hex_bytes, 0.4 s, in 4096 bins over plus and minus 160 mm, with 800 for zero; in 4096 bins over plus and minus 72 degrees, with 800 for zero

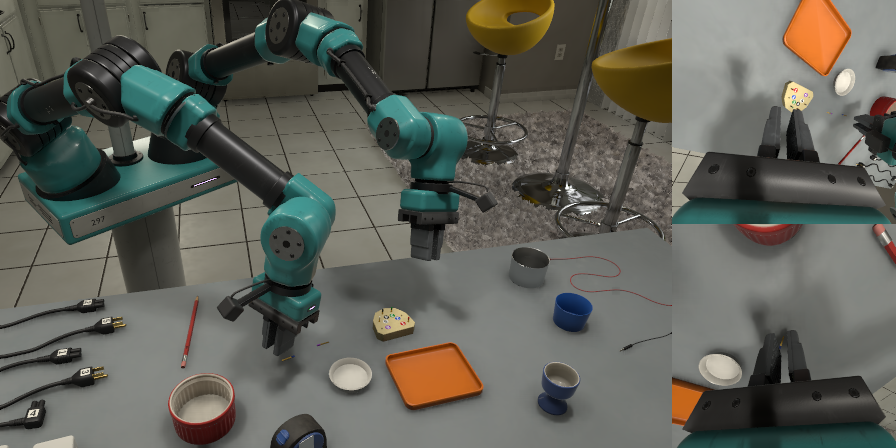R -84 602 625, -17 98 -11, -80 -7 59, 12. L 156 528 761, -6 90 -43, -77 -32 -56, 12. Camera 1451, 0 53 85, 100 -1 0

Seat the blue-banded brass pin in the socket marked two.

7FE8298D381270CAA7DEC800800800800800800E02
